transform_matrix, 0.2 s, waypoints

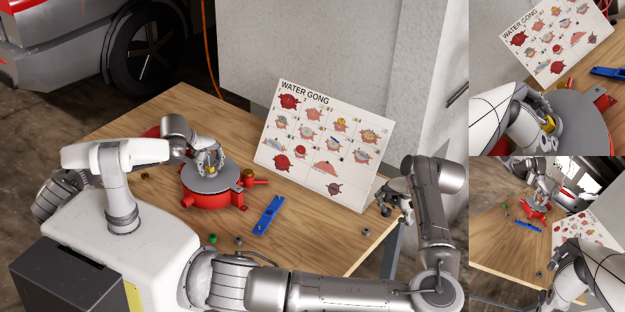R 613 -400 174, 0 1 -100, 39 92 0, 24, tips 15 23 122, 17 78 124, 7 47 80, -11 44 72. L 626 192 88, 0 -1 -100, -97 26 0, 40, tips 14 -22 134, 26 -78 135, 7 -77 135, -11 -47 60. Base. Camera -535 -661 1273, 66 43 -62, 52 -85 -3
right matrix: -0.921 0.390 -0.001 0.613 0.390 0.921 0.005 -0.400 0.003 0.005 -1.000 0.174; gripper: 0.024; thumb: 0.015 0.023 0.122; index: 0.017 0.078 0.124; middle: 0.007 0.047 0.080; ring: -0.011 0.044 0.072
left matrix: -0.257 -0.967 0.002 0.626 -0.966 0.257 -0.005 0.192 0.004 -0.003 -1.000 0.088; gripper: 0.040; thumb: 0.014 -0.022 0.134; index: 0.026 -0.078 0.135; middle: 0.007 -0.077 0.135; ring: -0.011 -0.047 0.060
base: 0.000 0.000 0.000

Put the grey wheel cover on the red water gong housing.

right matrix: -0.921 0.390 -0.001 0.613 0.390 0.921 0.006 -0.401 0.003 0.005 -1.000 0.174; thumb: 0.014 0.022 0.122
left matrix: -0.257 -0.967 0.002 0.626 -0.967 0.257 -0.005 0.192 0.004 -0.003 -1.000 0.084; gripper: 0.025; thumb: 0.015 -0.043 0.129; index: 0.025 -0.068 0.133; middle: 0.007 -0.068 0.132; ring: -0.011 -0.046 0.060
